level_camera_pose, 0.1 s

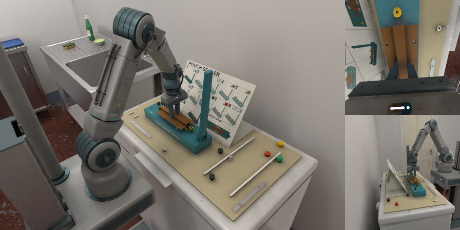R -31 662 927, 0 100 0, -78 0 -63, 23. Base. Camera 764, -4 58 81, 100 6 0
R492666482500600500422500437023 B500500500

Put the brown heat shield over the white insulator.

R493666481500600500422500437019
